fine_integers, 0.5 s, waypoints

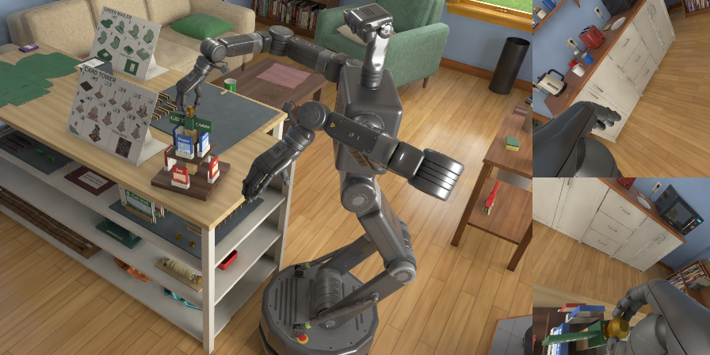R 578 -113 308, 0 -1 -100, 75 66 0, 23, tips 14 28 124, 24 66 125, 6 67 125, -10 40 60, -21 40 54. L 277 429 415, 0 0 -100, -86 -51 0, 96, tips 15 12 123, 21 -106 124, 4 -106 125, -13 -107 122, -28 -104 102. Base. Camera 266 1402 1183, 1 -80 -60, -100 -7 7
57804,-11297,30774,12958,28555,-64,2343,1441,2785,12388,2372,6571,12528,631,6684,12522,-1005,4044,5950,-2110,3979,5398,27652,42910,41536,27255,-15624,43,9600,1503,1200,12308,2111,-10566,12424,402,-10620,12530,-1255,-10690,12154,-2815,-10436,10222,0,0,0

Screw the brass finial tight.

57835,-11332,30776,25191,18794,12,927,1613,3738,12115,2276,5978,12428,619,6146,12380,-961,4158,5734,-2119,4096,5131,27669,42941,41515,27226,-15624,61,9600,1502,1199,12308,2111,-10566,12424,402,-10619,12530,-1256,-10691,12154,-2815,-10436,10223,14,19,1
